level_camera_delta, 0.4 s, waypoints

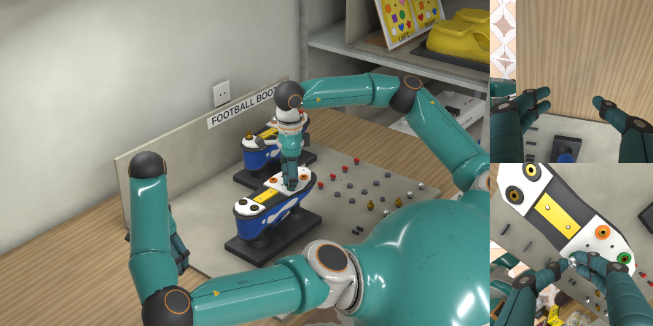R 68 902 1446, 1 100 0, -5 0 100, 8, tips 0 -12 145, 12 12 146, -12 15 146. L -219 899 1138, 1 100 1, -82 0 58, 62, tips 0 40 145, 12 -39 146, -12 -39 147. Base. Camera 1076, -3 50 86, 100 5 0

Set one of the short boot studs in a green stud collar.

R497501501501600500492t500507497i500496498m500492497 L500500500500500500501t500500500i500500500m500500500 B500500500
